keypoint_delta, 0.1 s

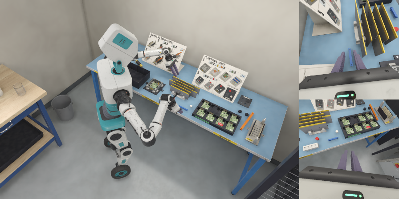R 281 1300 1068, 50 82 27, 48 0 -88, 15. L 320 1444 1641, 48 82 -32, -55 0 -84, 34. Base. Camera 1505, 3 74 67, 100 -4 0

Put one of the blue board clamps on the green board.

R500500500 L499512498501500500501500500 B500500500
